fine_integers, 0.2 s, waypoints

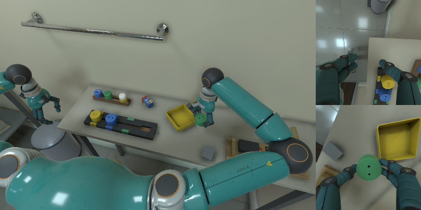R 430 -329 97, 1 0 -100, 85 53 1, 47, tips 0 -32 145, 12 32 147, -12 32 147. L 338 336 116, 1 0 -100, 99 -10 1, 50, tips 0 34 145, 12 -33 146, -12 -33 146. Base. Camera -41 -238 705, 65 14 -75, 18 -98 -4
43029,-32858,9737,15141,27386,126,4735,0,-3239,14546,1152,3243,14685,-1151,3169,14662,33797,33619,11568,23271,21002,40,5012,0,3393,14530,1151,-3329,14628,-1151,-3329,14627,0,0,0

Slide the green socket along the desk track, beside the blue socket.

42238,-27698,9754,16901,26356,176,3238,0,-2337,14348,1152,2463,14571,-1151,2496,14561,33825,33627,11521,23269,20998,32,5055,0,3425,14535,1151,-3366,14633,-1151,-3366,14633,-8,4,1
